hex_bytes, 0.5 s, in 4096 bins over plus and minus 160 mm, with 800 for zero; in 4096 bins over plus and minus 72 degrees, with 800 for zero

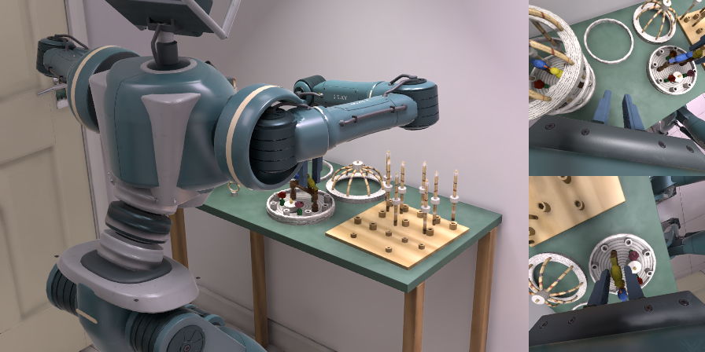R 74 780 1698, -3 100 0, -82 -3 -57, 26. L -102 754 1849, 54 84 9, 16 0 -99, 21. Base. Camera 864, -2 41 91, 100 4 0

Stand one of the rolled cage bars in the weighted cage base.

8337D268D7FF8017C0C2C800800800800800800CE6800800800
